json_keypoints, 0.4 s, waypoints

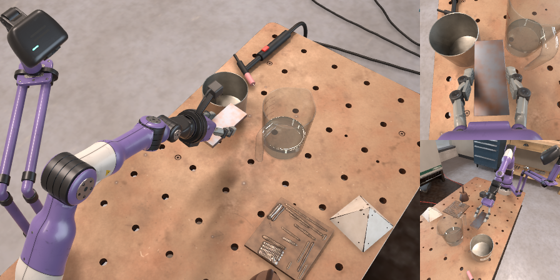R 353 383 127, 55 50 -67, 66 -75 -2, 50. Camera 263 -277 1001, 6 58 -82, 99 -12 -1
{"arm": {"points": [286.8, 323.0, 206.6, 329.9, 409.3, 127.2, 376.0, 357.3, 126.1]}}

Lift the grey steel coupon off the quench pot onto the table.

{"arm": {"points": [280.8, 234.3, 149.4, 325.9, 317.0, 69.3, 366.1, 273.0, 68.7]}}
